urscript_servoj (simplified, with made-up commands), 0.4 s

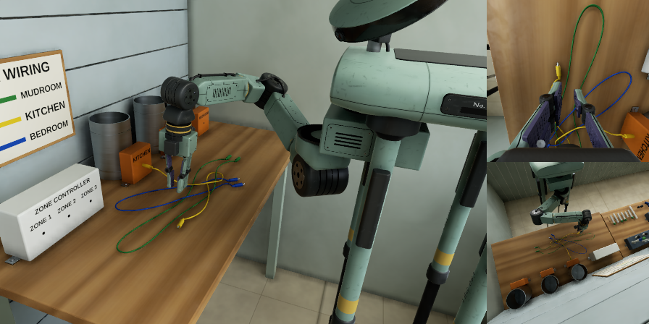R joints 57 107 -69 126 112 -95 -20, 588 69 963, 7 1 -100, 100 6 7, 20. Torso joints 618. Base. Camera 157 811 1432, 28 -86 -43, -94 -33 5
servoj([0.9887, 1.8652, -1.2022, 2.1936, 1.9628, -1.6529, -0.3487])
rq_move(212)
set_torso([0.618])
set_base([0.000, 0.000, 0.0000])

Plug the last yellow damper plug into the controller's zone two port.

servoj([0.9277, 1.8674, -1.2298, 2.2090, 2.0114, -1.6506, -0.3133])
set_torso([0.619])
